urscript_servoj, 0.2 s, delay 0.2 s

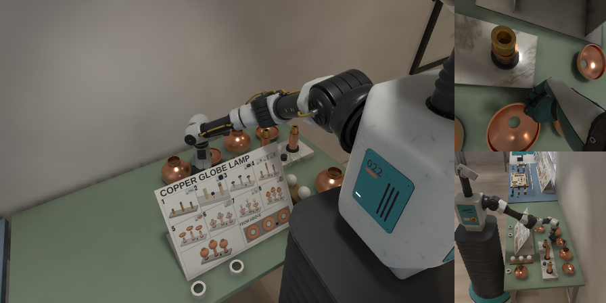R joints -11 59 55 72 -64 -102, 160 -706 26, -21 -53 -82, 31 77 -57, 0, tips 15 41 124, 24 54 125, 6 54 125, -10 40 64, -22 39 58. Torso joints 457. Base. Camera 372 196 857, -24 -73 -64, -93 35 -5
servoj([-0.1841, 1.0267, 0.9627, 1.2597, -1.1186, -1.7883])
rq_move(255)
set_thumb([0.015, 0.041, 0.124])
set_index([0.024, 0.054, 0.125])
set_middle([0.006, 0.054, 0.125])
set_ring([-0.010, 0.040, 0.064])
set_little([-0.022, 0.039, 0.058])
set_torso([0.457])
set_base([0.000, 0.000, 0.0000])

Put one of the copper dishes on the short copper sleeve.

servoj([-0.3231, 1.1395, 1.0999, 1.3819, -1.0904, -1.6723])
set_thumb([0.016, 0.052, 0.120])
set_index([0.023, 0.049, 0.123])
set_middle([0.006, 0.050, 0.122])
set_ring([-0.010, 0.040, 0.060])
set_little([-0.020, 0.040, 0.055])
set_base([0.000, 0.000, 0.0001])
